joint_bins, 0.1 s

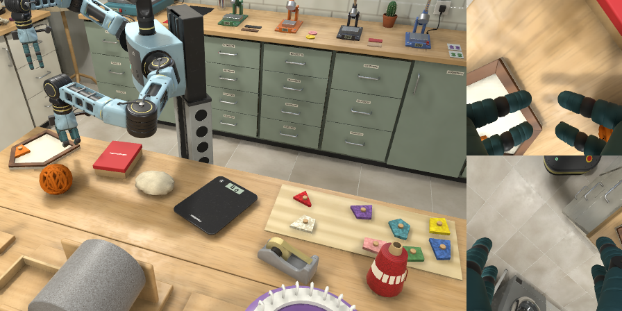R joints 129 46 -110 94 -63 98 135, 470 -220 217, 0 0 -100, 0 100 0, 112, tips 19 -66 131, 19 66 131, -19 66 131, -19 -66 131. L joints 79 62 -72 118 -94 97 149, 436 237 67, 7 0 -100, -9 100 -1, 23, tips 19 20 109, 19 -19 109, -19 -19 109, -19 19 109. Torso joints 631. Base. Camera 452 1524 851, -37 -73 -58, -89 45 0

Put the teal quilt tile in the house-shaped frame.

128 128 128 128 128 128 128 255 128 128 128 128 128 128 128 128 128 128 128 128 125 151 130 137 131 124 127 52 128 128 128 128 128 128 128 128 128 128 128 128 128 128 128 128
